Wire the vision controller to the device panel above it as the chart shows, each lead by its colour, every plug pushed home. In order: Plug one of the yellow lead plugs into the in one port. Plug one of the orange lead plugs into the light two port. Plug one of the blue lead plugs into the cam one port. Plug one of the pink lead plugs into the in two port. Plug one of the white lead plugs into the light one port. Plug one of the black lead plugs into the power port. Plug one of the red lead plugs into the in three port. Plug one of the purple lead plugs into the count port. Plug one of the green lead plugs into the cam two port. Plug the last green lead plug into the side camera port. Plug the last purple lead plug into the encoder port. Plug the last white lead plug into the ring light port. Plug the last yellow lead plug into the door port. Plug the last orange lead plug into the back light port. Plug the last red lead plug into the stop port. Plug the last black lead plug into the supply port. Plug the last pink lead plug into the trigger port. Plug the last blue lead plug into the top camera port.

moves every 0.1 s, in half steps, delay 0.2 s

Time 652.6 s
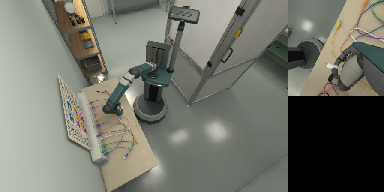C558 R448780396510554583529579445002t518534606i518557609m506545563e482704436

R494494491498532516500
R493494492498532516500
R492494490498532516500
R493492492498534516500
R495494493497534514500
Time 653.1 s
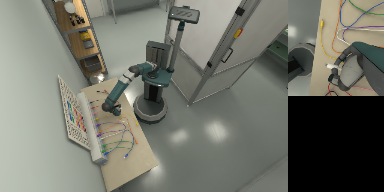C558 R447779393526558577499580440002t518534606i518557609m506545563e482700438

R494494491497534514500
R492492490497534514500
R493494492496534512500
R495494493496534512500
R495492493496532512500t502505497
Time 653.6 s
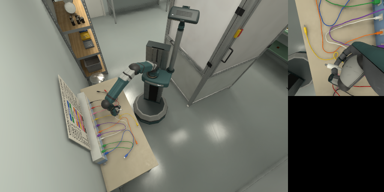C558 R446777390541564565469577444002t518534606i518557609m506545563e483696441

R494492491494534511500
R494492491494534511500
R495494493494534511500
R495494493494534511500
R495492493495534509500
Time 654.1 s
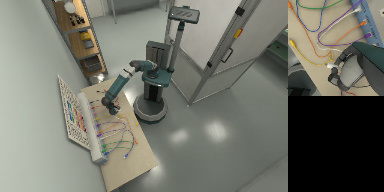C558 R444776387552572547445570454002t519534606i518557609m506545563e485691445

R495492493495534509500
R495494493493534509500
R495494493493534509500
R496494495492534507500
R496494495492534507500
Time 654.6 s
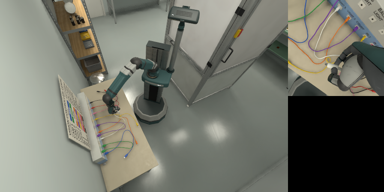C558 R443774384557578525427562471002t519534606i518557609m506545563e487687448

R497492493490534508500
R497492493490534506500
R498494494491532506500
R496494495491532504500
R496494495489534504500t500504498
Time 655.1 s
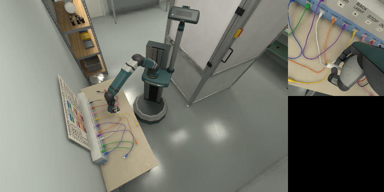C558 R442773382556583499418556491002t519534606i518557609m506545563e490682452

R498494494489534504500
R497496493489532504500
R494498490488532503500
R489500489490532502500
R487504488489532500500
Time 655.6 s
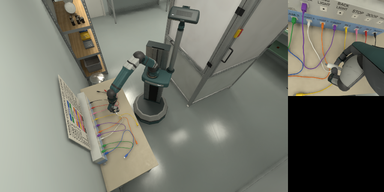C558 R441772379549583475416553512002t518535606i518557609m506545563e493679455

R483508485489532500500
R482508481489532500500
R479510480489532500500t500505498i501494496
R477510481487532501500t500506498i501493496
R477510481487532499500t501507497i502492495
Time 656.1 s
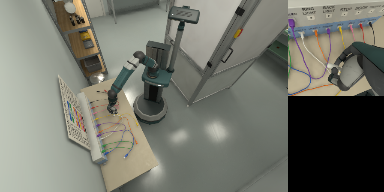C558 R437773374538579453423556531002t518535606i518557609m506545563e492680454

R477512481488532498500t501508497i502491495
R477514479488530498500t501509496i502490494
R476512477487530499500t501510495
R478512478486530497500
R479510480488530496500
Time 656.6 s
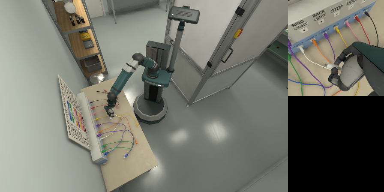C558 R430776367523572435435561545001t518535606i518557608m506545563e490683451

R484508487490522497500t502509496
Rt502507497i502492496
Rt501505498i501494497
R500498500t501504498i501495497
hold
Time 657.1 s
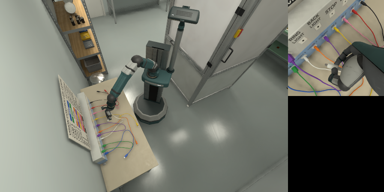C558 R426778363512567426445566551001t518535606i519557608m506545563e489685450

hold
R490506491495514498500
R482510481488526496500
R478514477485530495500t501505498
R478514478485528495500t501506498i501493497
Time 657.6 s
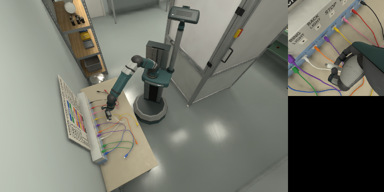C558 R424778362508564424449568552002t518534606i519557608m506545563e488686448

R478512478485528495500t501505498i501494497
R478512477484528493500t501504498i501495497
R476512477487526494500
R475514480487524494500
R473514481490518496500
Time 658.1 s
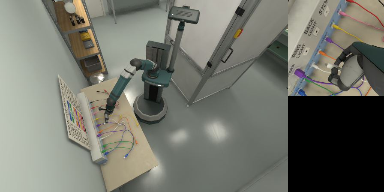C558 R418781355490554416467578554002t518534606i519557608m506545563e485692444

R473512481492514497500t501505498i501494497
R474512484495510498500i501495497
R476512488
R479508491
R483506494500500500500t500504498
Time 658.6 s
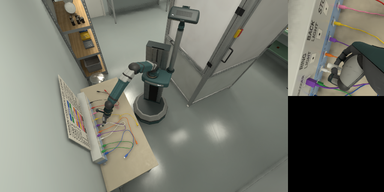C558 R411785350479548415478582552002t518534606i519557608m506545563e481699440

R490504497
R497502499
hold
hold
hold
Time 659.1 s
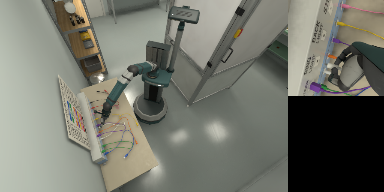C558 R408786349479548415477582552002t518534606i519557608m506545563e480701440

hold
R498498501500500500500
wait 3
R490500496493506503500t501507497i501492496
R480498493487510505500t501509496i501491495
R485498495489508504500i502490495
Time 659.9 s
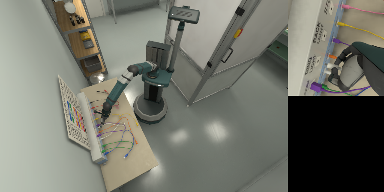C558 R407786348478548415477583552002t518534606i519557608m506545563e480701440

Rt502510496
hold
hold
hold
R495502498497504499500
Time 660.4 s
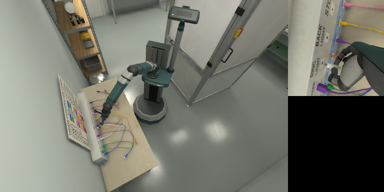C558 R405785347474541413478585547001t518535606i520557609m506545563e480701440

R490502496497508497500
R487502494497506497500
R487502494
R492500497
Rt503512494i501488492
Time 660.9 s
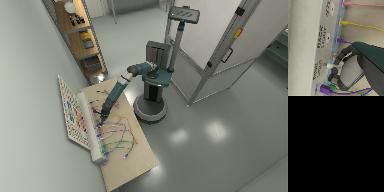C558 R403786347471540413481586547001t518535606i520557609m506545563e479704439

R497498499500500500500t503514493i501486491
Rt503516491i502484489
Rt504517490i504483489
Rt504519489i504481487
Rt504520488i504481486
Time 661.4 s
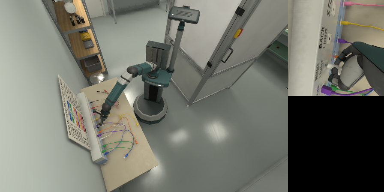C558 R402785346470540413481586547001t518535606i519557609m506545563e478704439

hold
hold
R494500496
R490500496
R486500493
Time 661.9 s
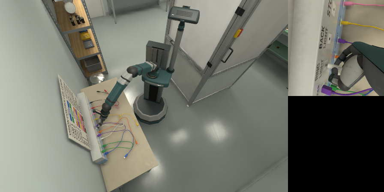C558 R402785346471540413481586547001t517535606i518557609m506545563e478704439

R484500491
hold
hold
hold
hold
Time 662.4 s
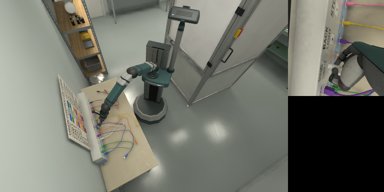C558 R400785345470540413481586547001t517535606i518557609m506545563e477706438

R491502495
hold
hold
R497502497
R503502501
hold
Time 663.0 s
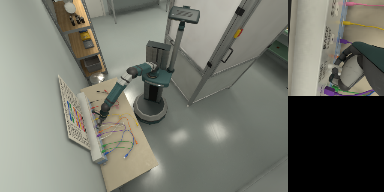C558 R400785345470540413481586547001t517535606i518557609m506545563e477706438

R503502501
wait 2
Rt503511494i502490494
R501500502t499500500i500499500
Rt500498500i500502500
R500496506t500496500i500504500
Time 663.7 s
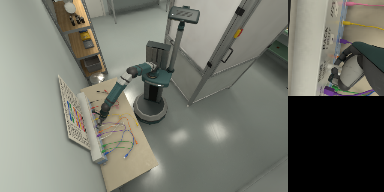C558 R400785346470540413481586547002t517534606i518556609m506545563e478705438

R504486516500502500500t500490500i499512499m500499503
R508476525t499489500i498513499m500499507
R509472527500502500500t500494500i499508499m500498507
R507478523t500499500m500500506
R503488512m500500505
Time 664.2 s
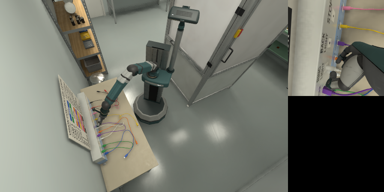C558 R402781350469540414481586547019t517523606i517570608m506543569e479699442

Rt500501500
hold
hold
R517496506501494504500
R537492513503486507500i500499500
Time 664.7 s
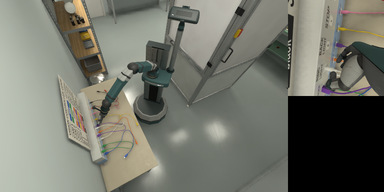C558 R402780352469540414482586547018t517524606i517570608m506543574e480697443

R562494520505472517500
R581504524508458525500
R597518526511448534500
R604528529514440540500
R609532530516438541500
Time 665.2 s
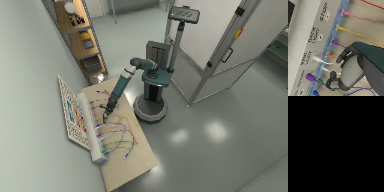C558 R420781357488541410452577542017t517524606i517569608m506543574e488686448

R608532528515438543500
R610532527514438546500
R612532526515438548500
R613530524515438548500
R615532523515440548500
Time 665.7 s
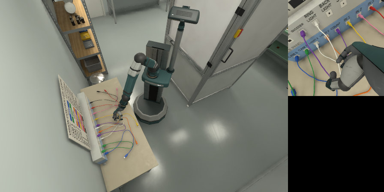C558 R450790366518556419410543509017t517524606i517569608m506543574e497679451

R610536523512444547500
R603544521511448543500
R584556516507458534500
R566566510505470524500
R543566506503482512500
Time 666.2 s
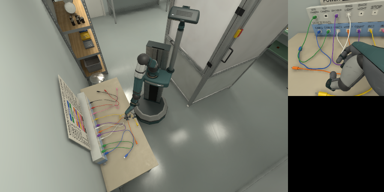C558 R476801374527573437406505466017t517524606i517569608m506543574e502681446

R525552503
R513530501
R504510500
R500500500500500500500
hold
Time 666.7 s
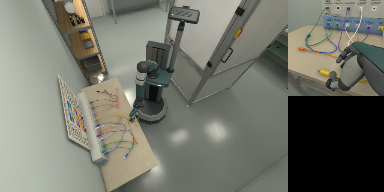C558 R483813375528575440409500458017t517524606i517569608m506543574e501689437

R501502497t500504500i500496500
R506508487499496503500t500504499i500496499m500500499
R512516476498492505500t500503500i500497500m500500501
R515524473498492505500t501504498i501495498m500500499
R513526473498492505500t500501500i500500501m500500501
R509526484498494505500t500503499i500496499m500500499
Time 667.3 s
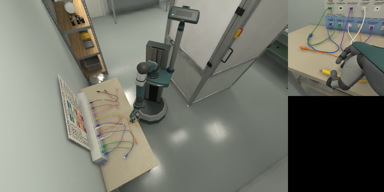C558 R484815371528575441411498455011t517528606i517565607m506543574e501693434

R504526494t500499501i500502501m500500501
R502522499
R500516500
R500510500
hold
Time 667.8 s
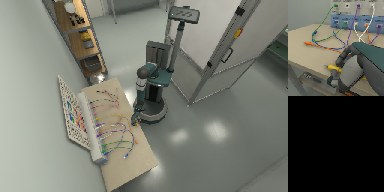C558 R486822369528576441413495452010t517529606i518565608m506543574e500699429

R500502500t499499501
Rm500501500
hold
Rt499498501
Rt499502501i500497500
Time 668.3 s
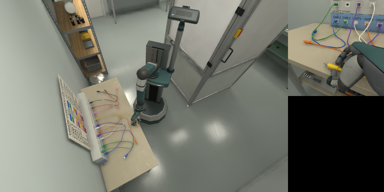C558 R486822369528576441413495452010t518530606i518565608m506544574e500699429

Rt499504501i500495500
Ri500495500
Rt499503500i500495500
Ri500495500
Rt499497500i501495500
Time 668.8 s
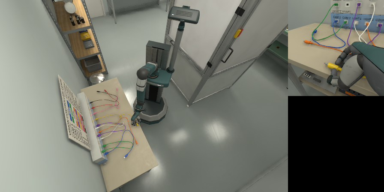C558 R486822369528576441413495452005t518533606i518561608m506544574e500699429

Rt499499500i500499499
Rt500503499i501497498m500500499
Rt500505498i501495497m500500497
hold
Rt500505498m500500497
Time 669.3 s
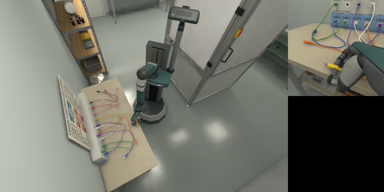C558 R486822369528576441413495452003t519533606i519557608m506544573e500699429

Rm500500497
Rt499504499m500500497
Rt499503499i500496498m500500497
R500494500t500504499i501495498m500500497
R500486500t500506498i501493497m500500497
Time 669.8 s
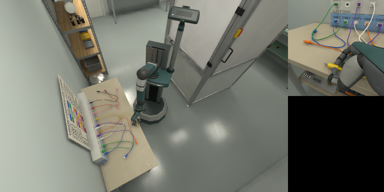C558 R486822369528576441413495452002t519534606i519557608m507544569e500699429

R498474501t500504499i501495498m500500497
R496464501499502498500t500504498m500500497
R491452504500506496500
R483442507501508493500m500501498
R476434510500512489500
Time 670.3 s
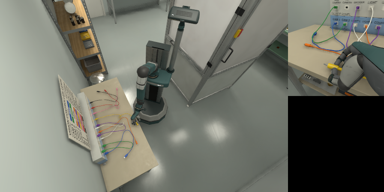C558 R485816369528575440412495453002t518534606i519557608m507544564e502692434

R470428510501516487500
R462426513502520482500
R455424516502524482500t501505498i501494497
R449430518501524480500t501504498i501495497
R447438519501526480500
